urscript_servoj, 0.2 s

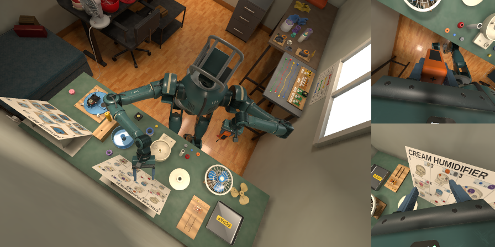R joints 92 64 -79 110 -113 66 42, 566 -273 281, 70 11 -71, 15 -99 -1, 78. L joints 112 48 -73 131 -56 104 75, 272 161 321, 0 0 -100, -25 -97 0, 42. Torso joints 383. Base. Camera 669 -228 1273, -40 14 -91, -8 98 18
servoj([1.6049, 1.1094, -1.3830, 1.9180, -1.9780, 1.1497, 0.7288]) # right
rq_move(75) # right
servoj([1.9594, 0.8393, -1.2766, 2.2883, -0.9775, 1.8181, 1.3115]) # left
rq_move(158) # left
set_torso([0.383])
set_base([0.000, 0.000, 0.0000])

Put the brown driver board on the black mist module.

servoj([1.6052, 1.1103, -1.3827, 1.9205, -1.9789, 1.1499, 0.7303]) # right
servoj([1.9613, 0.8399, -1.2749, 2.2877, -0.9748, 1.8196, 1.3115]) # left
rq_move(181) # left
set_base([0.002, 0.028, 0.0611])
